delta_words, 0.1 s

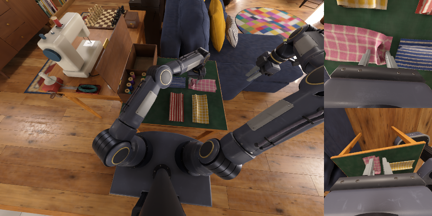R 491 473 422, -20 98 3, -17 0 -98, 26. L 232 642 522, 5 100 -1, -99 5 9, 44. Base. Head 6 64. Camera 656, 0 90 43, 100 0 0

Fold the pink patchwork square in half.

R right 0 L right 4 down 3 near 1 tipaway 0 close 7 B500500500
